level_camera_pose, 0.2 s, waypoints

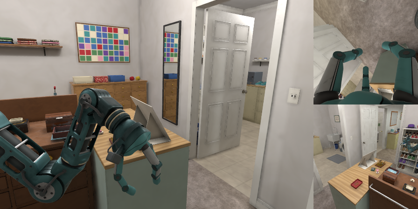R -14 288 413, 42 91 -2, -66 33 68, 67, tips 0 -18 153, 47 27 153, -47 27 152. Base. Camera 545, 0 23 97, 100 -1 0
R497572353542591498434533568067t500500500i500500500m500500500 B500500500

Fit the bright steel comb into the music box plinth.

R497572353542591497434533568067 B450501486
